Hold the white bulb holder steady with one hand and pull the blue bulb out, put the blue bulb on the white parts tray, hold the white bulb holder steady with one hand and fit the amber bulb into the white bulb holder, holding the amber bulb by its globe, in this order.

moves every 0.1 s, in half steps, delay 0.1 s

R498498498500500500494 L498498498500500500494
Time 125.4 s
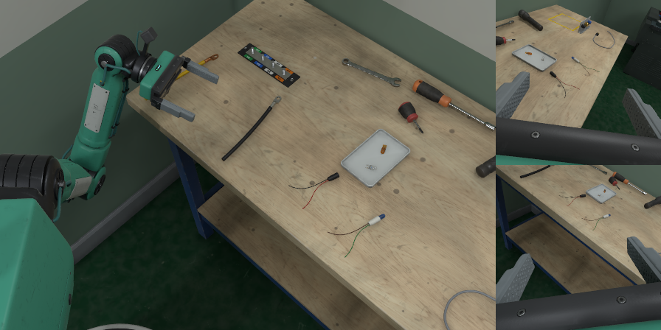C557 R491752323522542588591459497110e437798228 L457747453587528460461491408110e369811449

R506504513502506502500 L513504494501498506500
R519514537501514506493 L538514485500494514493
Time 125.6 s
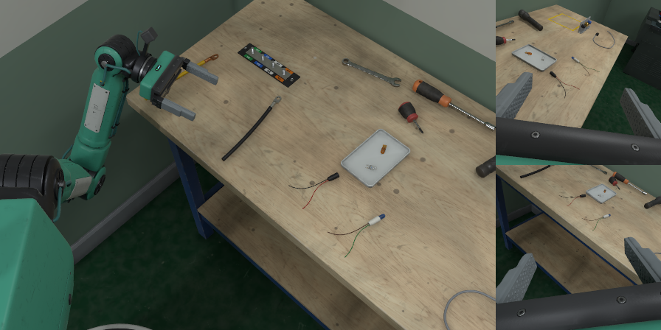C557 R491752323522542588591460497104e437798228 L457747453587528460461491408104e369811449

R532526561503522510500 L562526478501488522500
R542532576503528510494 L576532472500486528494
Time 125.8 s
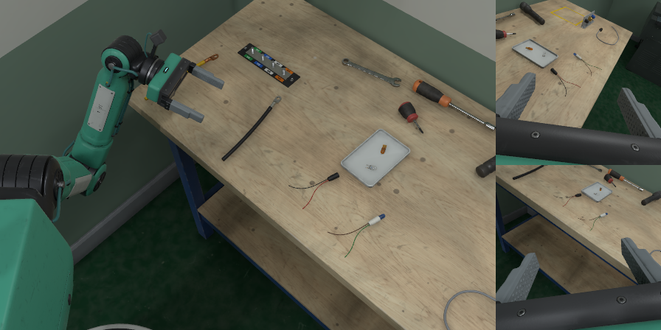C557 R494754328526542587592462491097e438799231 L462749451586534463464489407097e369809452

R545534583504532513500e511522580 L583536469500484530500
R547534585504532513494e510522590 L587536469500484532494
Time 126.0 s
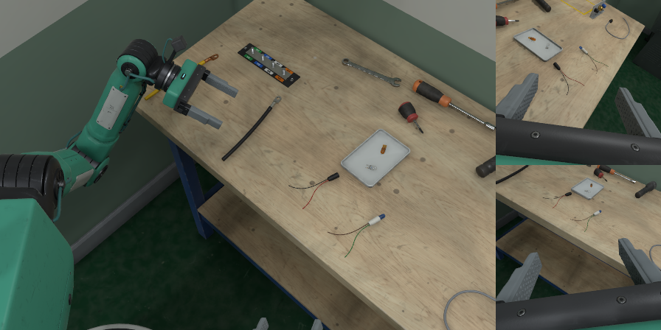C557 R499757336533543584592466481091e440800237 L471752449584543467470485406091e371806456

R547536585504534513500e507520594 L587536467500484532500
R549536585504534513493e507514596 L587536467500484532493
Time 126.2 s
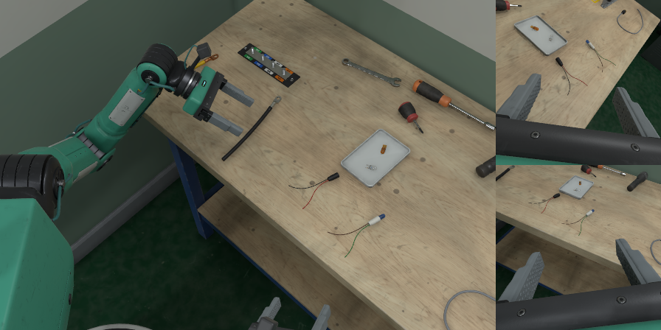C557 R504761345541543581591471470085e441803246 L481757446580553472478482404085e375801463

R547536585504534515500e503510599 L585536465502484533500e582434550
R547536585504534515494e500506603 L585534467502484533494e594434537
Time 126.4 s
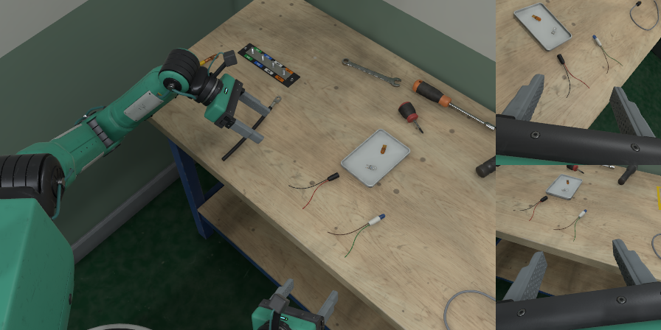C557 R510765354548544576588476458078e442804256 L490761442575562476486480403078e382794469

R545538585504534513500e498502603 L585534469500482532500e604442522
R545538585502534512493e501494597 L585534469500482532493e615458500
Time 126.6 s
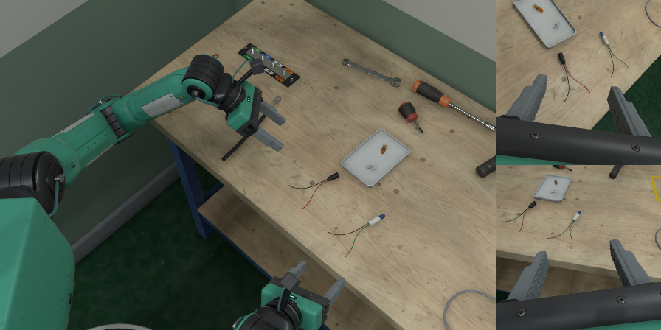C557 R515769364554546570583482448072e442805267 L499764439568571481494479402072e392787473

R545536585504534513500e521474571 L585534467500484532500e622474476
R545534587504534515494e568432521 L585534465500484532494e625484457
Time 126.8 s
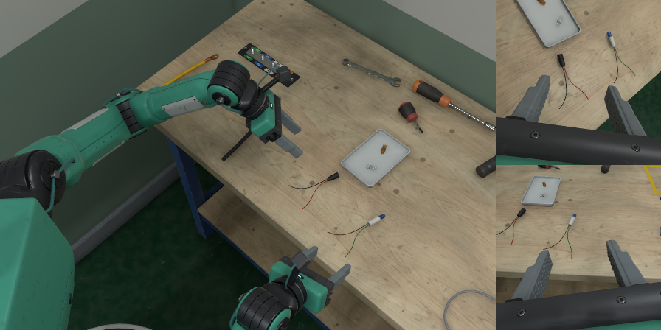C557 R520773373560548564577486438065e442805277 L508768436560579485503479402065e403782474

R545536583504532515500e605388488 L584534465500484532500e623488444
R548538577504532513494e605368500 L584532463502484533494
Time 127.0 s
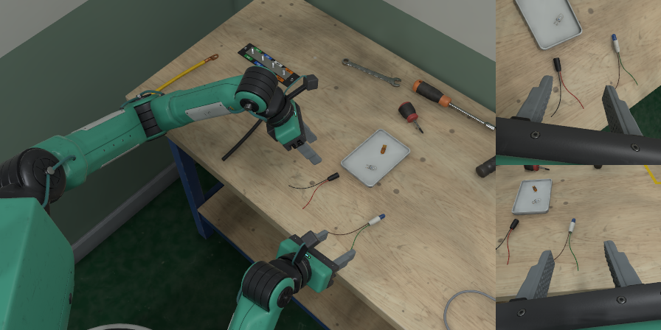C557 R524777383565550557570491429059e447799280 L517772433551585488511479403059e416780470

R549542573504532513500e576382535 L582532463502484533500e607468444
R547542573504528513493e545406569 L578534464500484532493e598458447
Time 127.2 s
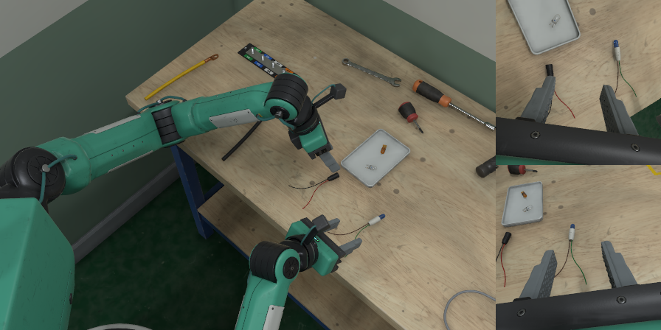C557 R530781391569552550561495421053e459785279 L526776429541591491519482404053e428779463

R542546562503522510500e520434577 L569536467500484530500e588456449
R538552548501516506494e505454569 L561536468500486528494e577456450
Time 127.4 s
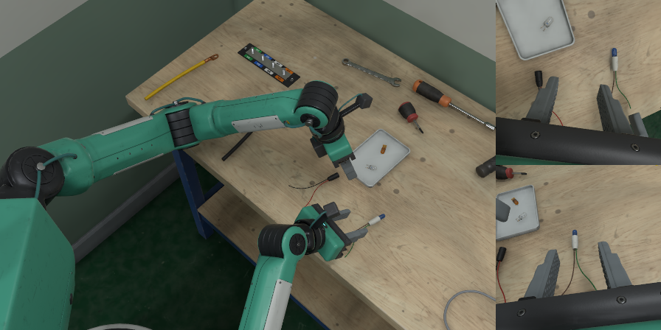C557 R535786399571555544554498416046e464776286 L534780426530595492527484405046e438774458

R532552531501510504500e501466551 L552532471501488524500
R526548518e501472534 L542528473501490520500
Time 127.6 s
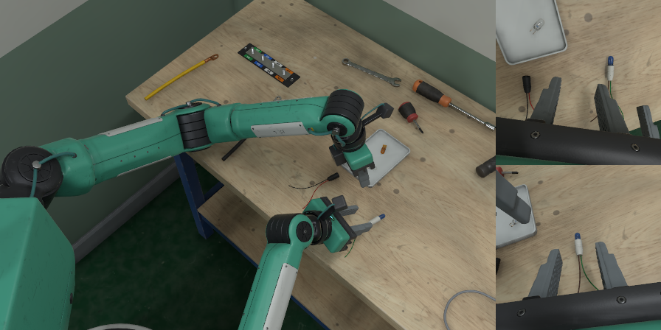C557 R539792403572556540549499413040e464771293 L541784423520598494533487406040e446770453

R517534508e501480520 L525520479500492512500
L510508489
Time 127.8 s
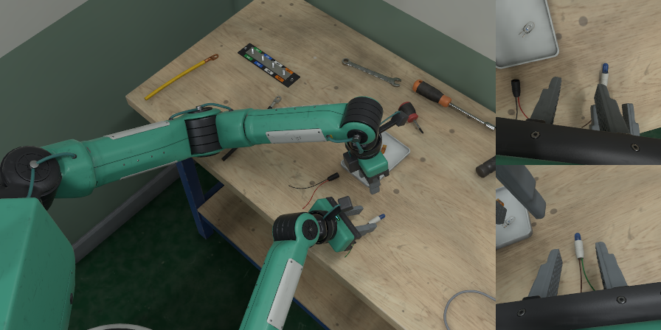C557 R541796405572556540548500412040e465768297 L544787421515599495536490407040e452767447

L501500496500498500500
L496496497500500500500
